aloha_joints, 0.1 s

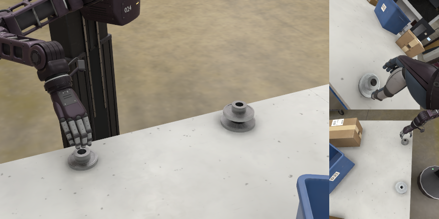R joints 114 124 -110 113 -115 60 -158, 279 -542 80, 1 0 -100, 88 -48 0, 65, tips 13 0 105, 18 78 106, 3 78 105, -11 79 102, -23 77 91. Torso joints 700. Camera 843 -1206 685, -38 75 -54, 90 44 -1
[1.992, 2.167, -1.918, 1.968, -2.012, 1.055, -2.758, 0.81, 0.013, 0.000, 0.105, 0.018, 0.078, 0.106, 0.003, 0.078, 0.105, -0.011, 0.079, 0.102, -0.023, 0.077, 0.091, 0.700]

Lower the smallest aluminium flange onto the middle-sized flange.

[1.992, 2.169, -1.947, 1.963, -2.030, 1.028, -2.752, 0.81, 0.013, 0.000, 0.105, 0.018, 0.079, 0.106, 0.003, 0.078, 0.105, -0.011, 0.079, 0.102, -0.023, 0.079, 0.090, 0.700]
